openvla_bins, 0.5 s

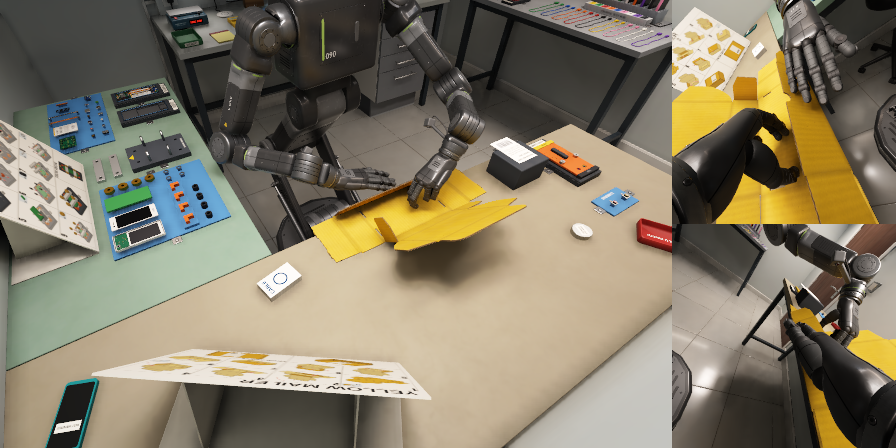R 74 -82 1087, 30 59 75, 90 -43 -2, 28, tips 55 104 74, 27 144 97, 5 150 106, -18 145 98, -38 123 85. L 246 -75 1041, 1 69 72, 77 -46 44, 51, tips 14 -14 124, 24 -80 126, 6 -81 125, -10 -40 66, -22 -39 60. Base. Camera 1524, -1 -69 -73

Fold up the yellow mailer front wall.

131 135 127 128 128 128 73 128 128 128 128 128 128 128 128 128 128 128 128 126 128 126 128 128 128 128 128 128 147 129 129 128 128 128 128 128 128 128 128 128 128 128 128 128 128 128 128
